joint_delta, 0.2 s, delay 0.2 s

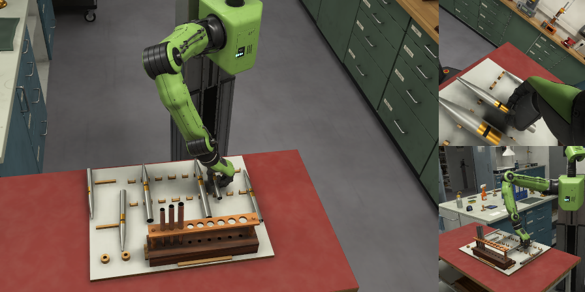R joints -55 133 114 12 73, 390 -286 947, -9 -15 -98, 37 91 -18, 12, tips 15 32 124, 23 59 125, 6 59 125, -9 36 63. Torso joints 763. Base. Camera 1262 -987 2167, -57 46 -68, 58 81 6

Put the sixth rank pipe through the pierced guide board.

R517498457621489488t503525490i499488496m500489495r500501499 B500500500
